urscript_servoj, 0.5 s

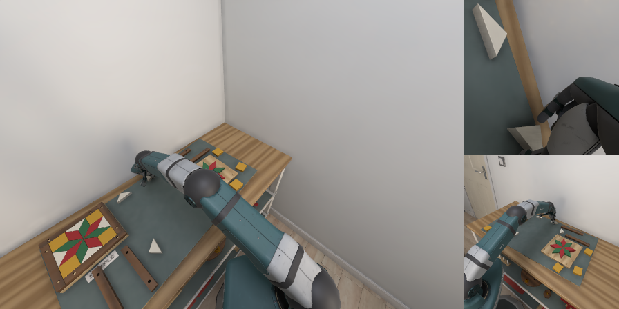R joints -56 61 54 24 -29, 494 646 27, 31 -6 -95, 19 98 1, 27, tips 15 17 124, 15 76 125, 6 43 74. Torso joints 546. Base. Camera 21 178 680, 71 4 -71, 6 -100 0
servoj([-0.9833, 1.0595, 0.9399, 0.4260, -0.5033])
rq_move(182)
set_thumb([0.015, 0.017, 0.124])
set_index([0.015, 0.076, 0.125])
set_middle([0.006, 0.043, 0.074])
set_torso([0.546])
set_base([0.000, 0.000, 0.0000])

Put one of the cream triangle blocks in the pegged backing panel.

rq_move(212)
set_thumb([0.015, 0.024, 0.124])
set_index([0.015, 0.067, 0.125])
set_base([0.000, 0.000, -0.0001])
